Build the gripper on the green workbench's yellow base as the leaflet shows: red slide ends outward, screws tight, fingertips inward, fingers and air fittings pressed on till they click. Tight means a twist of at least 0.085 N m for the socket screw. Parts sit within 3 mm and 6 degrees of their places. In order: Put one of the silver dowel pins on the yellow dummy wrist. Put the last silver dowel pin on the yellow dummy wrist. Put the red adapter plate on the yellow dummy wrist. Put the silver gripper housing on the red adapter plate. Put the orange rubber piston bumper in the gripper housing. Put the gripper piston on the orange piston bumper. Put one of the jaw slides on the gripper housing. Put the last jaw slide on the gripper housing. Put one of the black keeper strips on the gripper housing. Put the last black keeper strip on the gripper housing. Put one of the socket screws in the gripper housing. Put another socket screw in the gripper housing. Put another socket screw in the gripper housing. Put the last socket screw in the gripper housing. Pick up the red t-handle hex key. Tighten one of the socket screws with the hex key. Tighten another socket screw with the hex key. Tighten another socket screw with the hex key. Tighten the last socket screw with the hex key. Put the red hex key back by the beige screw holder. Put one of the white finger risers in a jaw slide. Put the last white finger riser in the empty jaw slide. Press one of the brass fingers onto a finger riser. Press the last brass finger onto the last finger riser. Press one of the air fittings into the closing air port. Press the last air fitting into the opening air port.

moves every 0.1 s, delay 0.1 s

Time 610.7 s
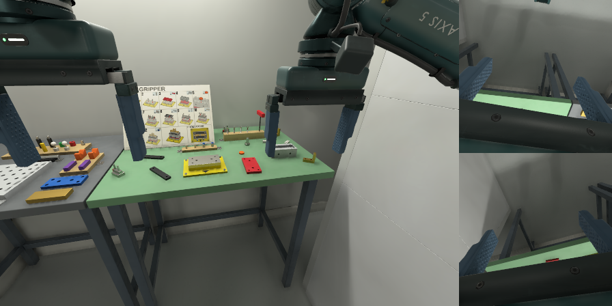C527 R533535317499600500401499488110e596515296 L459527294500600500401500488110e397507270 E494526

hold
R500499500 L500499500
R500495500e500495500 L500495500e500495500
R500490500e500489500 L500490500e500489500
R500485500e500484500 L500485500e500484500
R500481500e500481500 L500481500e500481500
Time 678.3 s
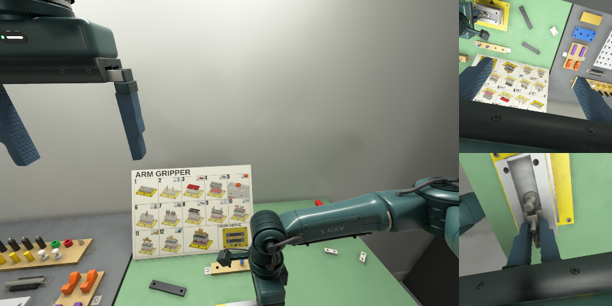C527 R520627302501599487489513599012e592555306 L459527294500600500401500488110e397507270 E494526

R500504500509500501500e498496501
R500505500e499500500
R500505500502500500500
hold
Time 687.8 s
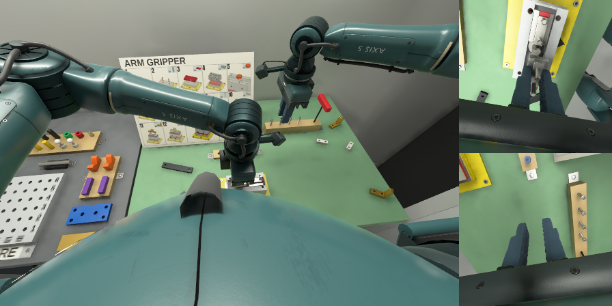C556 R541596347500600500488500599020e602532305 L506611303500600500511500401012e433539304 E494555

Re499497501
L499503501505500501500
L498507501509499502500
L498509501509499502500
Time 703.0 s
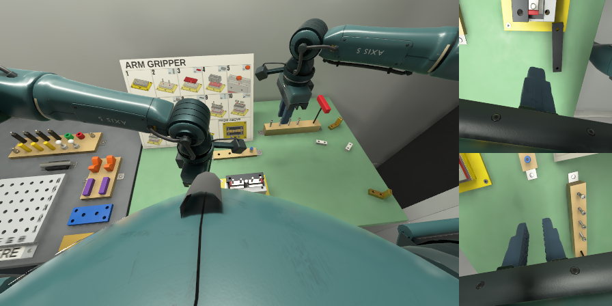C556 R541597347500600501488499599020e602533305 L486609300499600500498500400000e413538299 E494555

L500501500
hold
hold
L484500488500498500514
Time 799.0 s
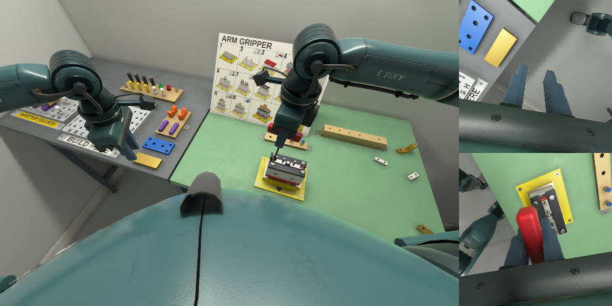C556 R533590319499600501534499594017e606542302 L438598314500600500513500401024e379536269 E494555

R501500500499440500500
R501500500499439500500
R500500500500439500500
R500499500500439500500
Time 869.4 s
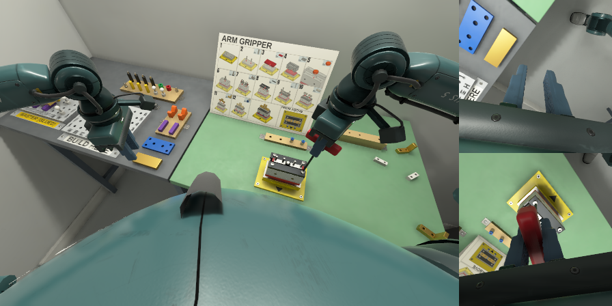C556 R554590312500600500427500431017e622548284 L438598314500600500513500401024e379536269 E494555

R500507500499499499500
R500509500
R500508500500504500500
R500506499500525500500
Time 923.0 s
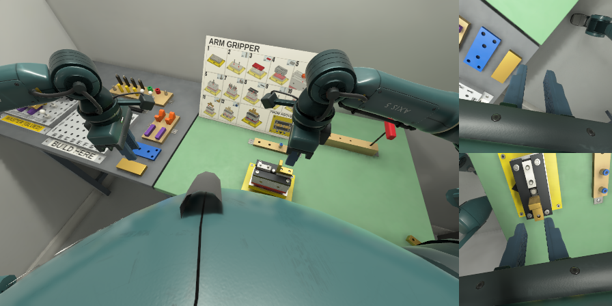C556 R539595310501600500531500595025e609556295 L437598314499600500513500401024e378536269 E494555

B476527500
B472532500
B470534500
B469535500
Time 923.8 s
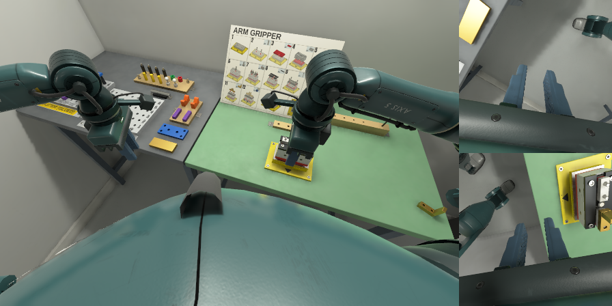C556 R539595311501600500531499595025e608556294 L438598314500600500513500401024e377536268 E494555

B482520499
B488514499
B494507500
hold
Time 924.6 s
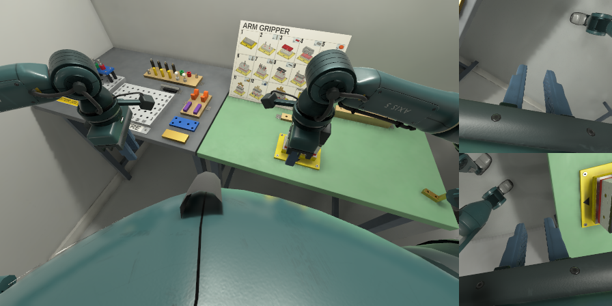C556 R539595311501600500531499595025e610556295 L438598314500600500513500401024e379536269 E494555

R520500498500502500500
R542500497500505500503
R556500495500506500500
R560500494500507500500
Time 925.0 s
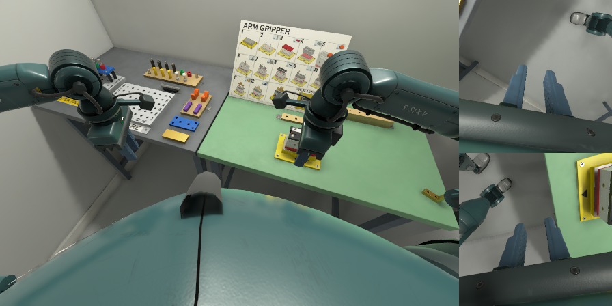C556 R547595310501600500534499594028e617554288 L438598314500600500513500401024e379536269 E494555

R562500494500507500500
R562500494500507500500
R562500495500507500500
R562500495500507500503
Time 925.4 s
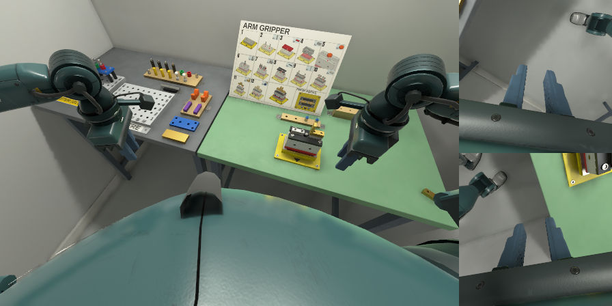C556 R573595308501600500544499590028e632541263 L438598314500600500513500401024e379536269 E494555

R562500495500507500500
R562500494500507500503e500472456
R562500494500507500500e497480465
R562501495500507500500e496484473
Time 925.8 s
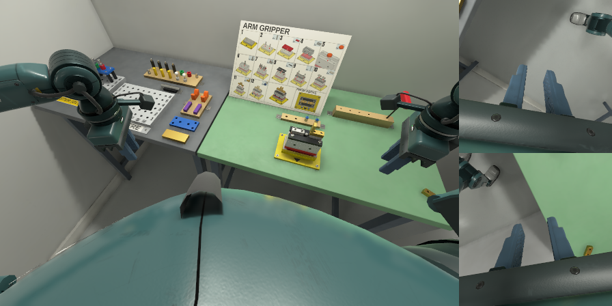C556 R599595306500600500552499585032e635527242 L438598314500600500513500401024e379536269 E494555

R561506495500507500500e496488481
R560512495500507499500e497492488
R558519495500508499500e499497495
R555526495500508500504e501503501
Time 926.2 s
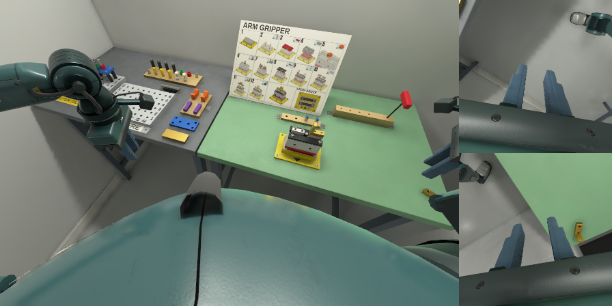C556 R625597304500600501561499579032e634521233 L438598314500600500513500401024e379535269 E494555

R553533495500507500500
R550537496500507499500
R548539497500507499500
R546539497500507500500
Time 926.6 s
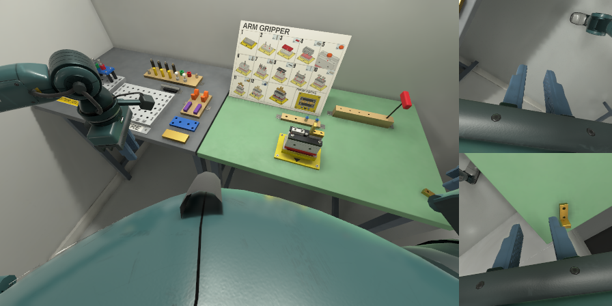C556 R647610302500600500569500572036e634524235 L438598314500600500513500401024e379536269 E494555

R540534497500506500500
R531526498501504499500
R517515499501502499500
hold
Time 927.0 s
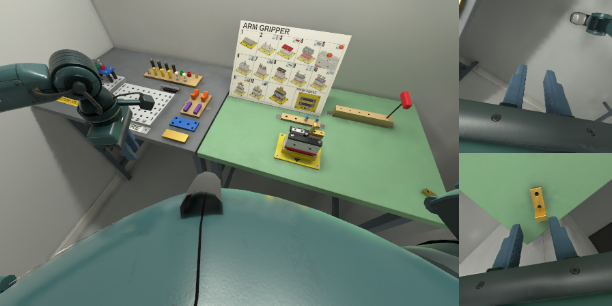C556 R663622301500600500575500566036e635530244 L438598314500600500513500401024e379536269 E494555

hold
hold
hold
hold
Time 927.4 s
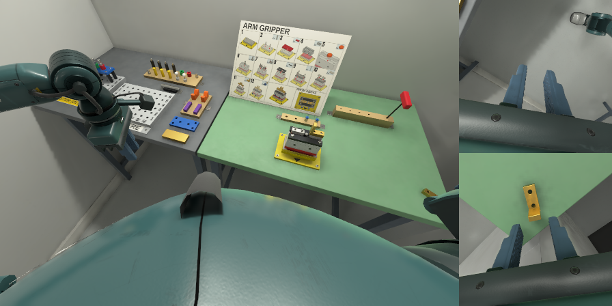C556 R666625301500600501576499565036e635531245 L438598314500600500513500401024e379536269 E494555

R500500501
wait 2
R499501501
hold
R500500500
R496505504
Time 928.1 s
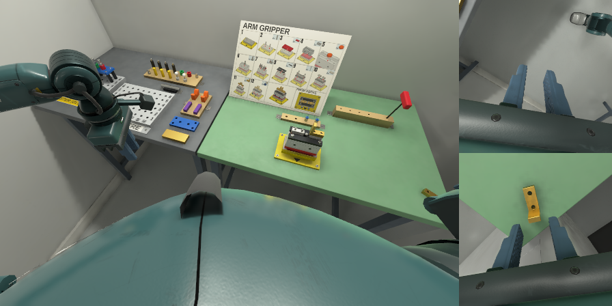C556 R666625301500600501576499565036e635531245 L438598314500600500513500401024e379536269 E494555

R489513512499500500500
R487522515
R493527509
R498526502
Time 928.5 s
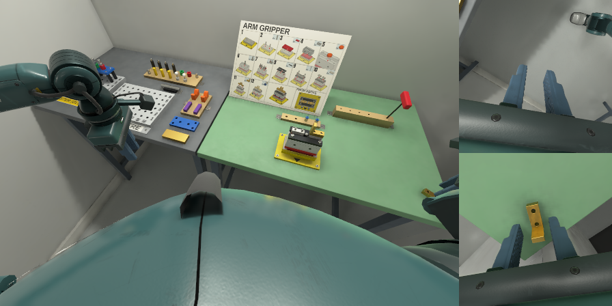C556 R662631306500600500576500566036e635534249 L438598314500600500513500401024e379536269 E494555

R500519500
R500511500
R500505500
hold
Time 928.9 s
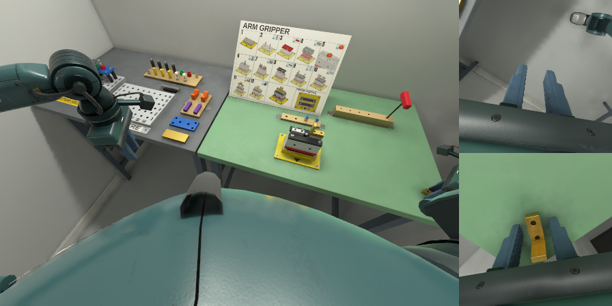C556 R662639306500600500576500565036e635538253 L438598314500600500513500401024e379536269 E494555

hold
R500499500500500500464
hold
hold
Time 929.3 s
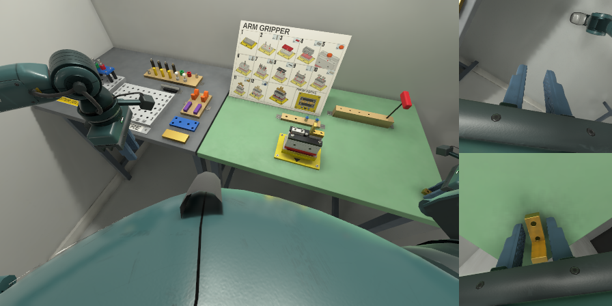C556 R662639306500600500576500565026e634538253 L438598314500600500513500401024e379536269 E494555

hold
hold
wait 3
R493483504500498500500
R485465507500497500500
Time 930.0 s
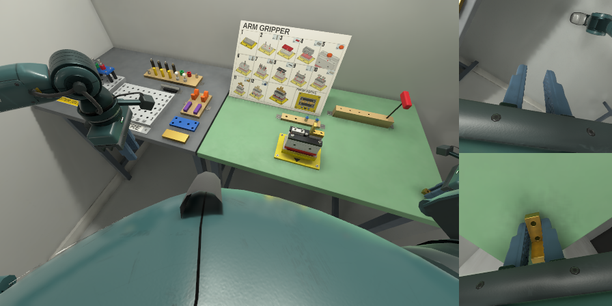C556 R662639306500600500576500565018e634538253 L438598314500600500513500401024e379536269 E494555

R477453511500496500500
R471452513500494500500
R468452514500493500500
R468452514500494501500e500494487
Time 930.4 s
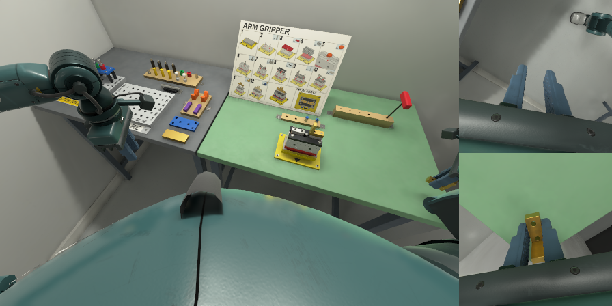C556 R653622310501600501571499570018e635532246 L438598314500600500513500401024e379536269 E494555

R468452514499494501500
R467452516500493500500
R463457517500493500500
R459462519500494501500
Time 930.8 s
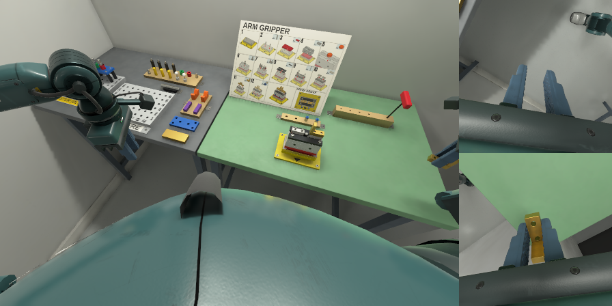C556 R641604315501600500565499576018e635530243 L438598314500600500513500401024e379536269 E494555

R453472521499494501500
R449481523499493500500
R447491524500493500500
R446496525500494500500
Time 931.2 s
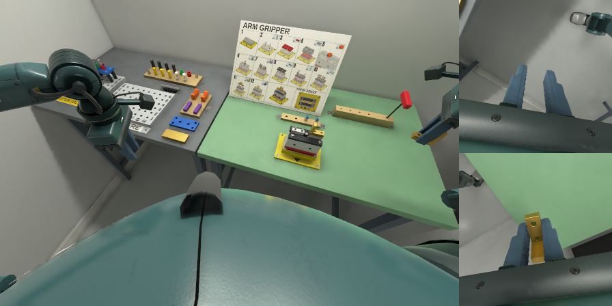C556 R623589323500600500558500582018e635533251 L438598314500600500513500401024e379536269 E494555

R445499525500494500500
R445500525500493500500e486516545
R445501525500493500500
R445500525501494500500
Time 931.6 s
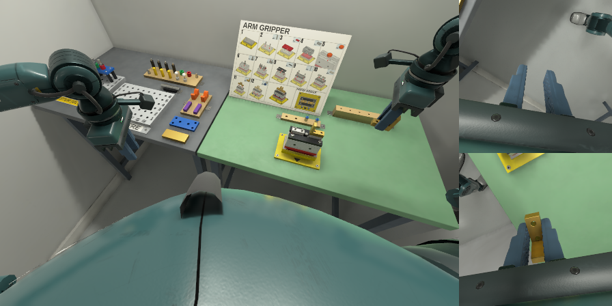C556 R597588334501600500549500587018e630541268 L438598314500600500513500401024e379536269 E494555

R445501524500494501500
R446502524500493501500
R447508524500493500500
R451516522500494500500
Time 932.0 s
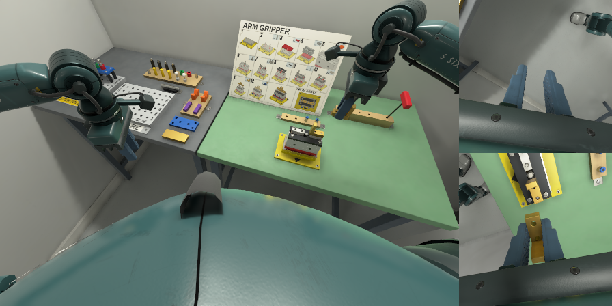C556 R574588344500600500540500592018e620547287 L438598314500600500513500401024e379536269 E494555

R465530516501494500500
R481540509501495500500
R493537503
R498527500
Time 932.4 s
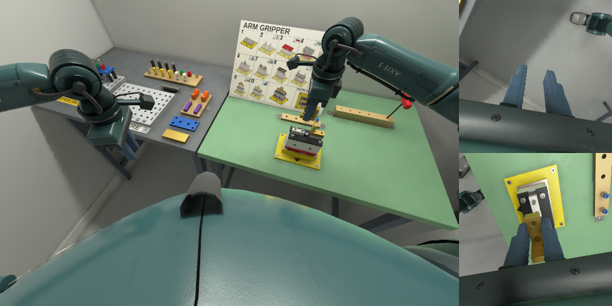C556 R559600351501600500532500595018e609553297 L438598314500600500513500401024e379536269 E494555

R500513500
hold
hold
hold
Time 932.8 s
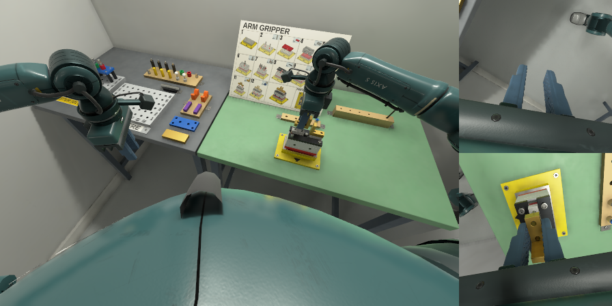C556 R558607351501600500532499595018e608556297 L438598314500600500513500401024e379536269 E494555

hold
hold
hold
R501499499
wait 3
R500504501
R500507501
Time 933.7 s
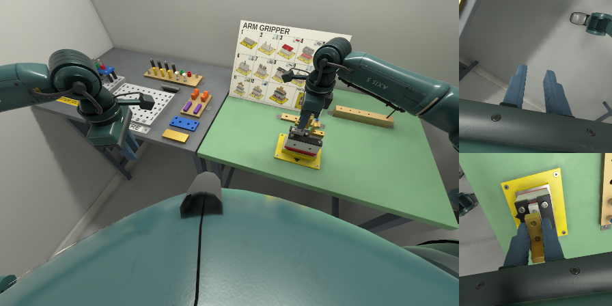C556 R559607351501600500532499595018e609556296 L438598314500600500513500401024e379536269 E494555

R500508500
R500506500
R500505500
R499505500
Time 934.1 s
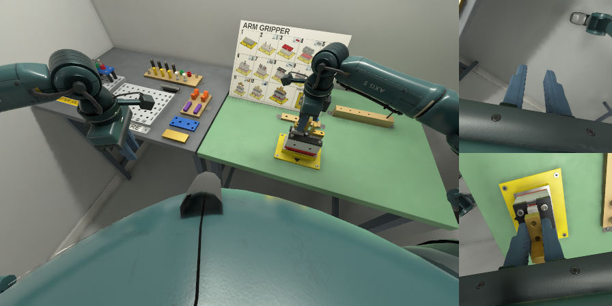C556 R559610351501600500532499595018e609557296 L438598314500600500513500401024e379536269 E494555

R499506500
R500506500
R500506500
R500506500
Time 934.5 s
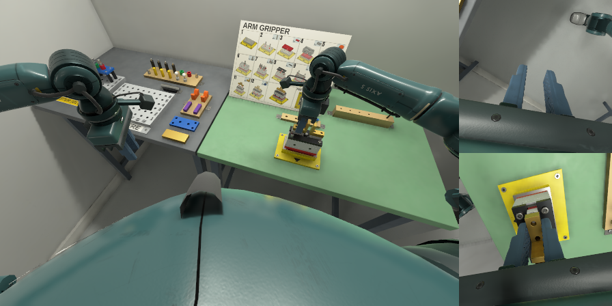C556 R558612352501600500532499595018e608558296 L438598314500600500513500401024e379536269 E494555

hold
hold
hold
R500501500
R500498500
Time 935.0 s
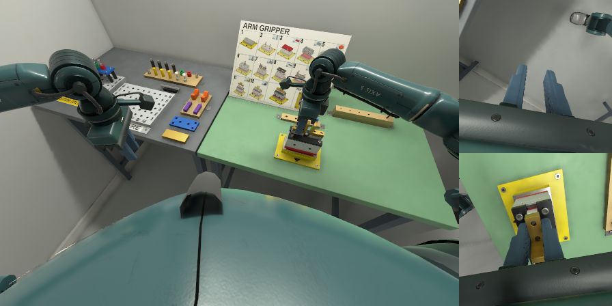C556 R559613352501600500532500595018e608558296 L438598314500600500513500401024e379536269 E494555

hold
hold
R500498500
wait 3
R500500500500500500515
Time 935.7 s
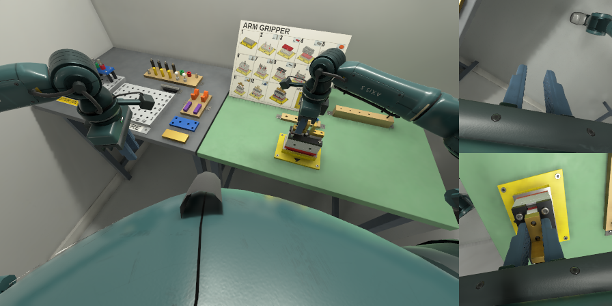C556 R559613351501600500532500595018e608558296 L438598314500600500513500401024e379536269 E494555

R500500500500500500507
hold
hold
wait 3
R500491500
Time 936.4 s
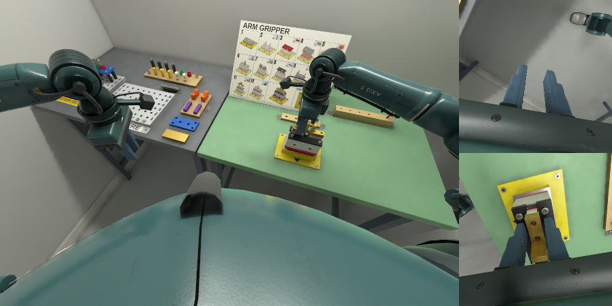C556 R559612352501600500532500595025e608558296 L438598314500600500513500401024e379536269 E494555

R501479501500500501500
R504465505502505505500
R509460510505512510500
R523471521507518514500
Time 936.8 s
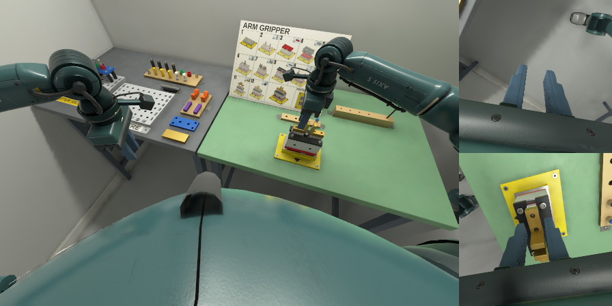C556 R559605352498600501534500594025e610555296 L438598314500600500513500401024e379536269 E494555

R536488532509521517500
R542505538511523518500
R542515538513523517497
R537528534515523515500
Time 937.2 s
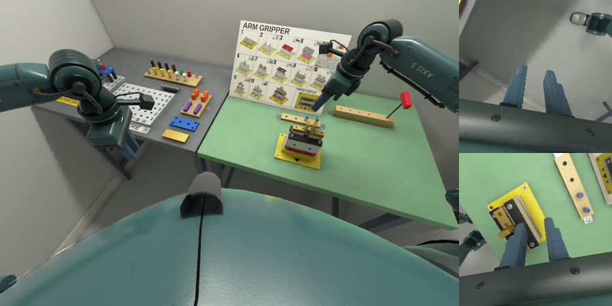C556 R569597362480597514556499583025e617553288 L438598314500600500513500401024e379536269 E494555

R531539530517524514500
R525547524518523513500e508514479
R521548520518522511500
R516542514515518508500
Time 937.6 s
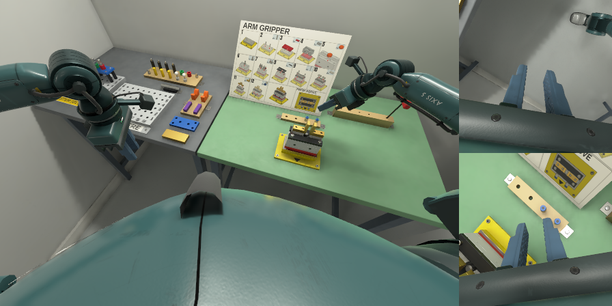C556 R585612377469583547583500556022e621558280 L438598314500600500513500401024e379536269 E494555

R511533510512514505500
R506519506507508502500
hold
hold
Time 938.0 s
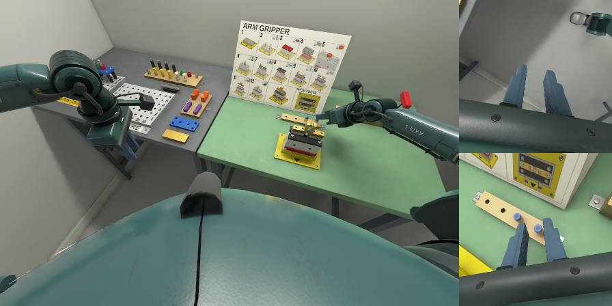C556 R590625382474570566593499538022e621564276 L438598314500600500513500401024e379536269 E494555

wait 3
R500501500
hold
R499501500
hold
